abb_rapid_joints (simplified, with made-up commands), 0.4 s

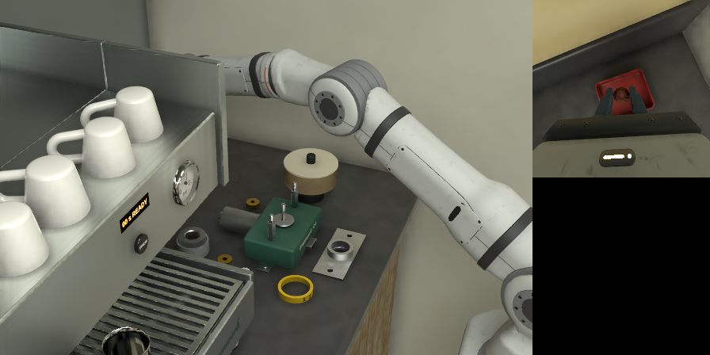R joints 19 58 49 0 42 0, 852 -270 61, 47 -17 -87, -32 -95 0, 29. Torso joints 502. Base. Camera 121 906 864, 32 -78 -54, -93 -37 0
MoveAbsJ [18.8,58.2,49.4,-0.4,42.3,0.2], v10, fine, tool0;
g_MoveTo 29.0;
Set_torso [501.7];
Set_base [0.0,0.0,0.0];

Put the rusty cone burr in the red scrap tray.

MoveAbsJ [18.8,60.1,51.1,-0.4,38.8,0.2], v100, fine, tool0;
g_MoveTo 22.7;
Set_base [-0.2,0.0,0.0];
